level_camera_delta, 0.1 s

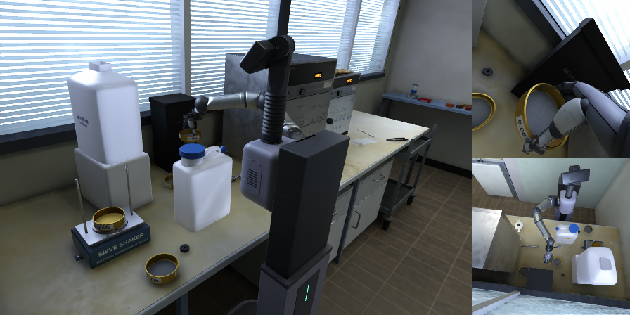R -203 517 1397, -2 100 2, -57 -3 82, 81, tips 13 -17 100, 18 96 99, 3 96 102, -11 93 100. Base. Camera 769, 2 41 91, 100 -5 0

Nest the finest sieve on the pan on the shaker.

R494437484500498500500t498510503i500493502m500492502r501495502 B500500500
